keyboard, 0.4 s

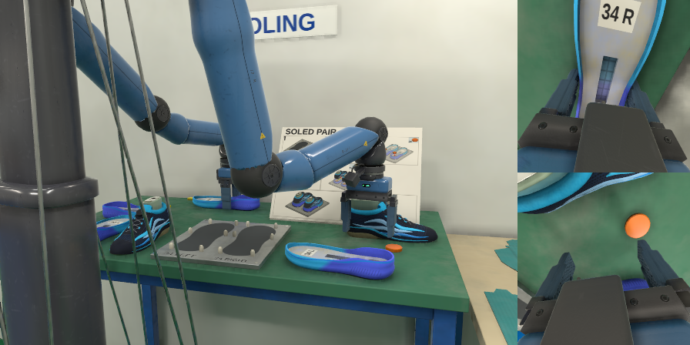R 251 304 988, 0 100 0, 88 0 -48, 94. L -96 339 1416, 0 100 0, 35 0 94, 70. Base. Camera 1205, 0 17 99, 100 2 0

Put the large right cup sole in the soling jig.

R> a12 r10 s20 q16 L> d5 r27 s30 e7 x10
